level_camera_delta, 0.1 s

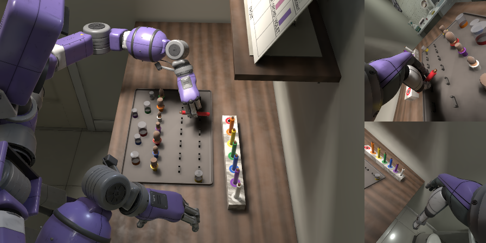R -43 793 376, 0 100 0, 99 0 13, 96, tips 15 -12 123, 21 106 124, 4 106 125, -13 107 122. L 25 994 876, 26 96 -11, -13 15 98, 8, tips 15 -33 124, 24 -56 125, 7 -56 126, -10 -41 58. Base. Camera 1055, -1 77 64, 100 1 0

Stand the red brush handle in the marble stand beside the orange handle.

R500500500 L511489498488487509492t501485495i499507497m499508497r500499499
